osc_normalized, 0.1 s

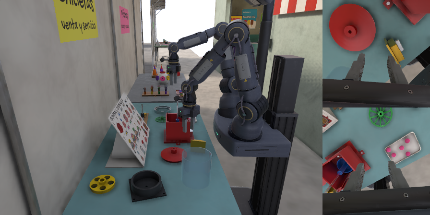R 420 -261 299, 0 0 -100, -43 -90 0, 45. L 341 129 151, 0 0 -100, -77 -63 0, 41. Base. Camera 412 1160 641, 6 -94 -34, -100 -6 -2

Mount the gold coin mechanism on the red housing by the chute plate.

[0.000, 0.000, 0.000, 0.000, 0.000, 0.000, 0.19, 0.000, 0.000, 0.000, 0.000, 0.000, 0.000, 0.25, 0.007, -0.038, 0.036]
